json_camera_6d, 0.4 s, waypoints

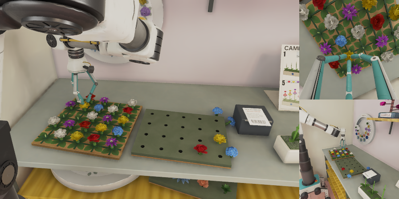R -284 5 1019, -1 86 52, -93 18 -31, 14, tips 0 -15 199, 11 6 198, -10 5 198. Base. Camera 604, 1 -86 -52
{"arm": {"position": [-0.284, 0.005, 1.019], "rotation": [0.362, 0.486, -0.795, -0.932, 0.180, -0.314], "gripper": 0.014, "thumb": [0.000, -0.015, 0.199], "index": [0.011, 0.006, 0.198], "middle": [-0.010, 0.005, 0.198]}, "base": [0.000, 0.000, 0.000]}

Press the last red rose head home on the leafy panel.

{"arm": {"position": [-0.217, 0.004, 0.973], "rotation": [0.362, 0.487, -0.795, -0.932, 0.180, -0.314], "gripper": 0.055, "thumb": [0.000, -0.034, 0.200], "index": [0.029, 0.017, 0.200], "middle": [-0.029, 0.017, 0.200]}, "base": [0.000, 0.001, 0.000]}
